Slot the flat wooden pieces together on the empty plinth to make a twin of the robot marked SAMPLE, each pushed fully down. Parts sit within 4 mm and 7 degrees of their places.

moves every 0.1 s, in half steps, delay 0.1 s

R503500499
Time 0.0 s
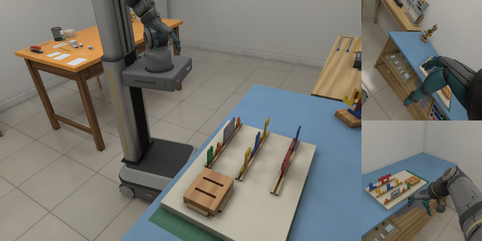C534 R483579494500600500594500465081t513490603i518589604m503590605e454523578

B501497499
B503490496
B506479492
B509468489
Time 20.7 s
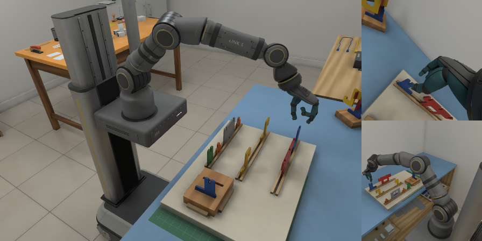C534 R587611414500600500584500446015t513520605i513559605m506537562e490549448

R500554498i500494500
R498566498t500506500i501494500
R498562500t500506500i501494500
R498548498t500505500i501494500
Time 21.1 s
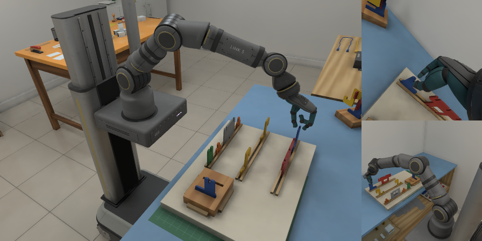C534 R587619414500600500584500446005t513527605i513552606m506537562e491551448

Rt499506500i500494500
R500514500t499506500i500494500
Rt500506499i501494499
Rt501504498i501494498
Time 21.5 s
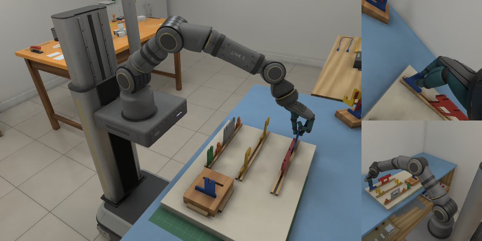C534 R587623414500600500584500446000t512532605i513547606m506537562e492552448

Rt501507497i501492497m500500497
Rt501509496i501494497
R498496500t501509497i501496498
R498492498m500500497
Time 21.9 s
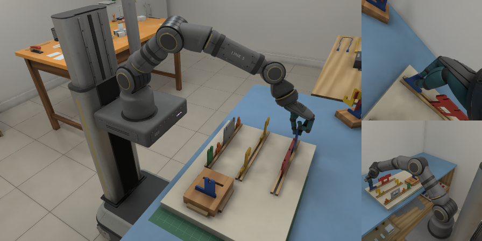C534 R587624414500600500584500446000t513530605i514543605m506537560e492552448

R500480498
R500468498
R500456500m500500497
R498452500
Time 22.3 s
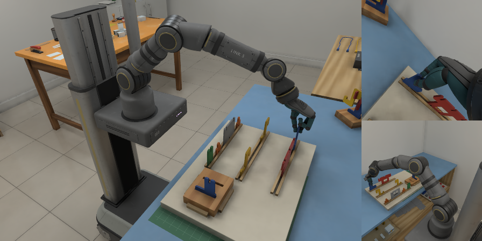C534 R587621413500600500584500446000t513530605i514543605m506537557e492552448

R498462500
hold
hold
R500496498
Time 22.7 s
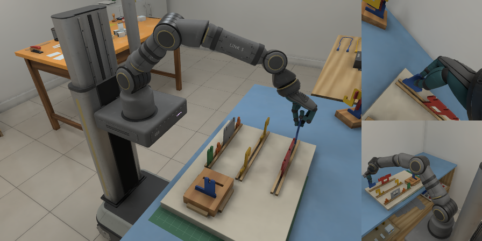C534 R587615414500600500584500446000t512530605i514543605m506537555e491550448

hold
hold
R498476498500502500500
R494452497500506500500t502509497i500497498
R483422489500518502500e484484510
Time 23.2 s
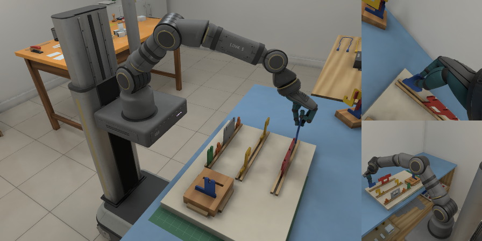C534 R587614413500600500584500445000t512530605i514543605m506537555e491550448

R469406481500532502500
R452408470499544504500
R441426462497550504500
R432450457497550504500
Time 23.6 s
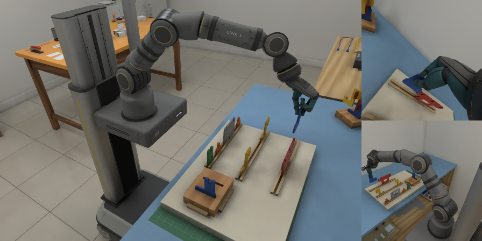C534 R583602411499600500576501435000t513530605i514543605m506537555e488547450

R430470456499550504500
R428486456499552504500
R430498456499552504500
R432504457497552504500
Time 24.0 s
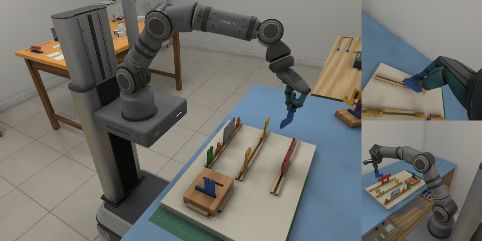C534 R573595405498600500555501417000t513530605i514543605m506537555e484543454

R434508457497552504500
R436510459499552504500
R436510459499550504500
R436510459499550504500
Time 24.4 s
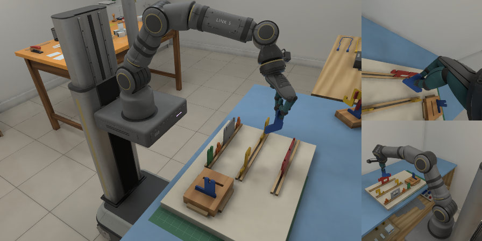C534 R562597398496600500529501404000t513530605i514543605m506537555e483542455

R436510459497550504500t503510497
R436510459497552504500
R436510459499552504500
R434510457499552504500
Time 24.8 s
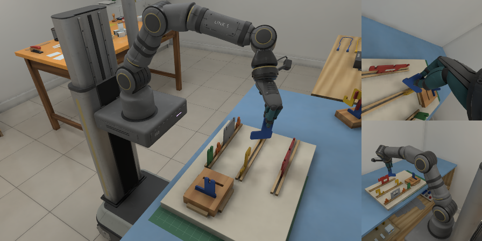C534 R552598392495600501503501400000t513530605i514543605m506537555e483542455

R432512457499550504500
R430512454499550506500
R428512454499552506500
R425514451499552504500
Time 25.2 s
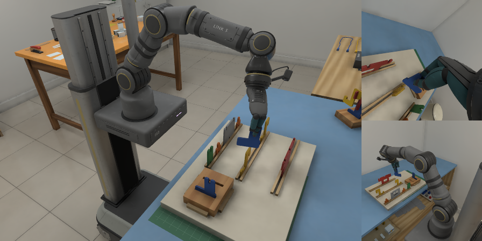C534 R542600385493600502475501403000t514530605i514543605m506537555e484543453

R419520449499552504500
R414530446497550504500
R410544445497546504500
R423554451499534504500
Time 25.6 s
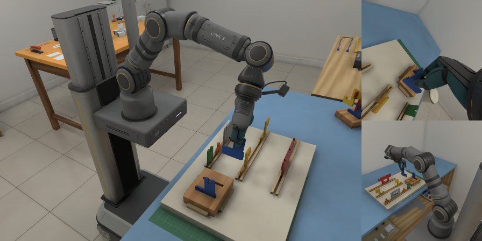C534 R530603377492600504449500414000t514531605i514543605m506537555e485546449

R439562464500522502500
R461556476
R480544489e496506487
R491526494
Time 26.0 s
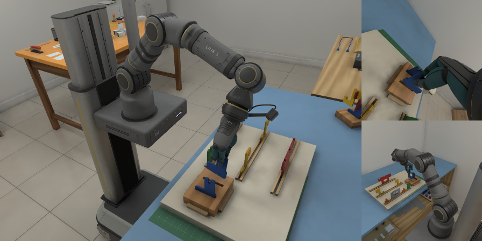C534 R519612370491600505436498423000t514531605i514544606m506537555e485548445

hold
hold
hold
hold
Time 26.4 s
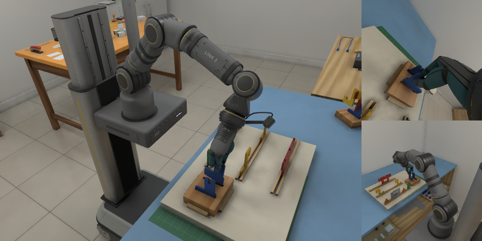C534 R518615370491600505436498423000t514531605i514544606m506537555e485548444

R500502500500496500500
R500504500500488500500
R500504500500482500500t501509497
R500504500500478500500
R500506500500482500500
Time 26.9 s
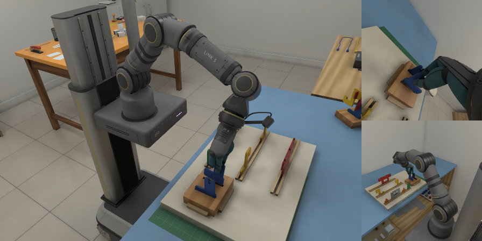C534 R518616370491600504440498420000t514531605i514544606m506537555e484547445

R500508500500488500500
R500512500
R500514500
R498514500498498498500
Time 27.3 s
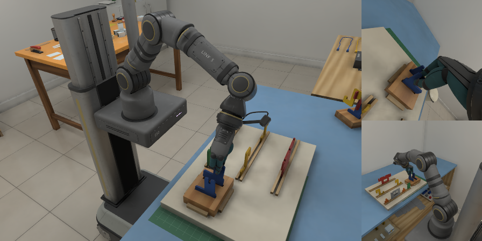C534 R518617370491599504446498416000t514531605i514544606m506537555e483546446

R496514501495500493500
R493512503492500489500
R491512505490500484500
R491510505492500487500
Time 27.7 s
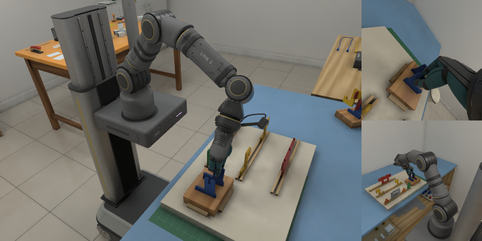C534 R518619370493600502446498416000t514531605i514544606m506537555e482545446

R493512503
R498510502
Rt499509498i501495498
hold
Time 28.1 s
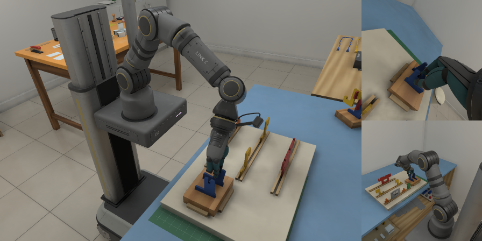C534 R517621371499600498446498416000t514531605i514544606m506537555e480544448

hold
hold
R498502500498500498500
R496502501495500491500
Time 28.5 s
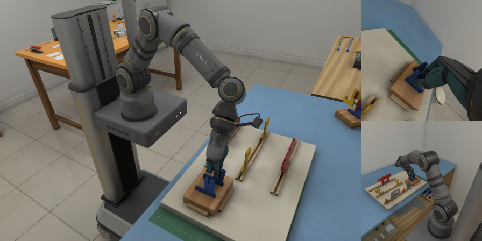C534 R517621371499600498446498416000t514531605i514544606m506537555e480544448

R493502505490500484500
R491504507487500480500
R491504507485500479500
R493506505488500484500
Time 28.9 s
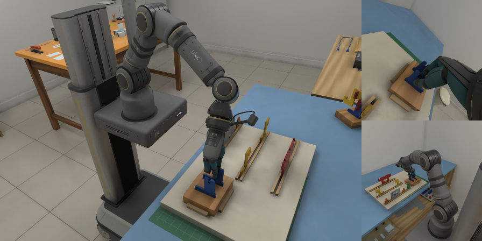C534 R516621371507599493446498416000t514531605i514544606m506537555e478541450

R495506503
R498506500
hold
hold
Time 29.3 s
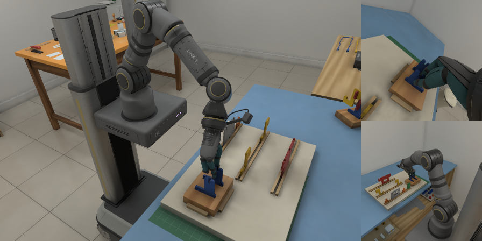C534 R516622372513599489446498416000t513531605i514544606m506537555e476540452

hold
R500502500t500507498i500497499
R500500500t500502499i500499500
R500498500t500499500i500501500
R500496500t500499500i500502501
R500494498t500499500
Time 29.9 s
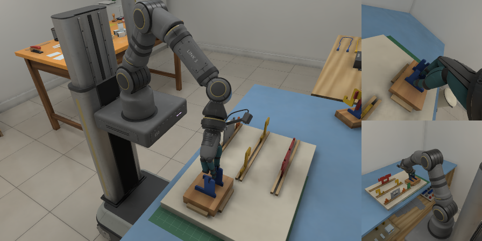C534 R516622372513599489446498416000t513529605i514544606m506537555e476540452

R500490498t500498500i500503501
R500480498t500495500i499507500m500500501
R500468500500498500500t500491499i499512500m500499504
R510452502500492500500t500491499i499514500m500500505
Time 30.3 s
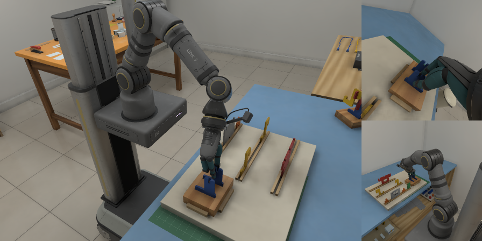C534 R516621372513599489446498416003t513527606i514548607m506537555e476539452

R521444505500484502500t499495499i499510499m500500505
R539446510499472504500i500504499m500500502
R550454514501460506500m500500502
R559464513501454506500i500499499m500500502
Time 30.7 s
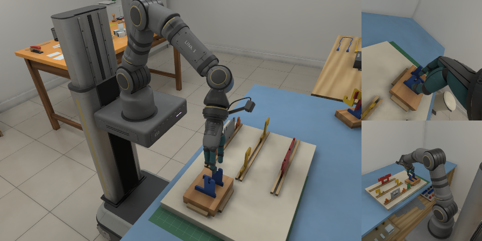C534 R518613372513599490452497412016t513519604i513560606m506537560e474538454

R557474513499450506500
R555482513499450506500
R555486513499448504500
R553490513499448504500
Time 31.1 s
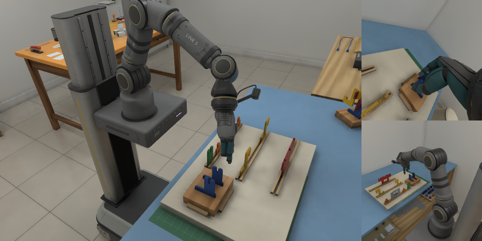C534 R527608375511599493476496403016t513519604i513559605m506536562e473537456

R551492512499448504500
R549492512499450506500
R549494512499450506500
R549494512501450506500
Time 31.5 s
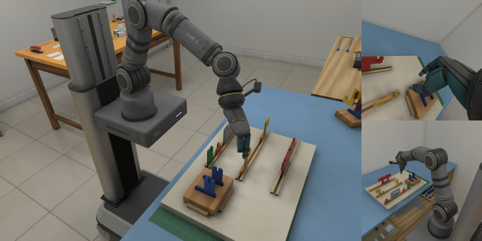C534 R535607377510599496504495400016t513519604i513559605m506536562e472537455

R547494512501448506500
R549494512499448504500
R549496512499448504500
R549496512499450504500
